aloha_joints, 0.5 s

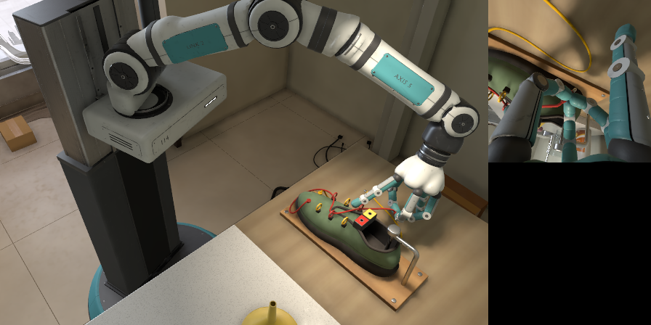R joints -18 58 61 -20 75 68, 692 115 76, -11 -38 -92, 75 -64 18, 2, tips 0 -8 133, 95 -31 143, 6 5 131, -7 9 134, -98 -32 141. Torso joints 736. Base. Camera 730 -590 825, -39 61 -69, 84 54 0
[-0.308, 1.019, 1.071, -0.351, 1.306, 1.186, 0.01, 0.000, -0.008, 0.133, 0.095, -0.031, 0.143, 0.006, 0.005, 0.131, -0.007, 0.009, 0.134, -0.098, -0.032, 0.141, 0.736, 0.000, 0.000, 0.000]

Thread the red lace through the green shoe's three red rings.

[-0.294, 1.043, 1.014, -0.295, 1.295, 1.271, 0.00, 0.000, -0.002, 0.128, 0.100, -0.033, 0.139, 0.002, 0.003, 0.129, -0.001, 0.003, 0.129, -0.099, -0.032, 0.140, 0.736, 0.000, 0.000, 0.000]
